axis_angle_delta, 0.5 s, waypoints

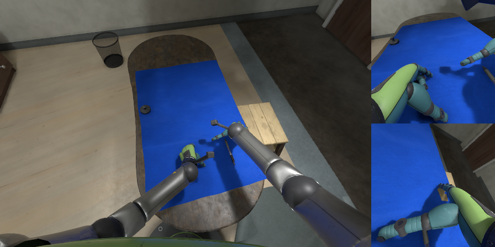R 583 -205 2, -9 4 -100, 90 -42 -10, 96, tips 86 -26 90, 25 137 105, 5 153 103, -16 138 105, -38 123 85. L 477 -38 13, 23 -41 -88, -88 -48 -1, 67, tips 15 12 123, 16 -96 126, 6 -43 74, -10 -40 66, -21 -39 60. Head 3 58. Camera 119 4 857, 53 3 -85, 5 -100 0

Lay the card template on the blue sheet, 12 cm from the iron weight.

right position: -4.3 -0.3 -0.2; rotation: -0.02 0.09 -1.00 5.9; thumb: 0.0 0.0 0.0; index: 0.0 0.1 -0.1; middle: 0.0 -0.1 0.1; ring: 0.0 -0.1 0.0; little: 0.0 0.1 -0.1
left position: -0.1 0.0 -0.3; rotation: -0.28 0.95 -0.13 0.6; gripper: 6.7; thumb: 0.0 0.0 0.0; index: -0.1 -0.1 -0.1; middle: 0.0 0.0 0.0; ring: 0.0 0.0 0.0; little: 0.1 0.0 0.0
